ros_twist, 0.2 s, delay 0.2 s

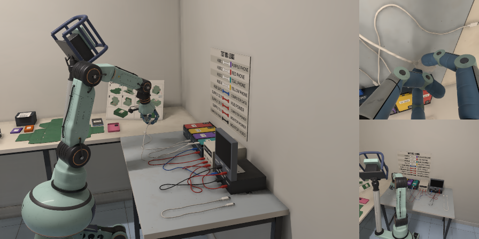R 375 275 129, 15 27 -95, 46 83 31, 22, tips 0 28 101, 14 5 136, -14 5 136. Base. Camera 133 -1500 710, 22 93 -30, 97 -24 -2

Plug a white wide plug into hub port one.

twist: {linear: {x: -0.059, y: -0.094, z: 0.192}, angular: {x: 0.23, y: -0.16, z: -0.25}}
gripper: {position: 0.008}
thumb: {thumb_x: 0.000, thumb_y: 0.000, thumb_z: 0.000}
index: {index_x: 0.000, index_y: 0.000, index_z: 0.000}
middle: {middle_x: 0.000, middle_y: 0.000, middle_z: 0.000}
cmd_vel: {linear: {x: 0.000, y: 0.000}, angular: {z: 0.00}}
